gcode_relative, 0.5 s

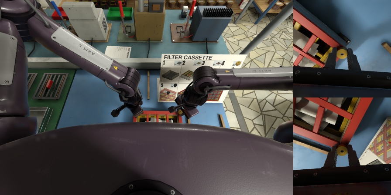R 300 -187 83, 0 -1 -100, 88 48 0, 23. L 301 66 84, 0 1 -100, 82 57 0, 23. Base. Camera 116 -1 667, 42 0 -91, 1 -100 0

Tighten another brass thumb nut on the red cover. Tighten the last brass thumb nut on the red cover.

T1 G91 G1 X0.5 Y0.7 Z-0.2 A0.1 B0.2 C-59.5 S13.5
T2 G91 G1 X0.4 Y-0.7 Z-0.2 A0.1 B-0.2 C-59.2 S14.3
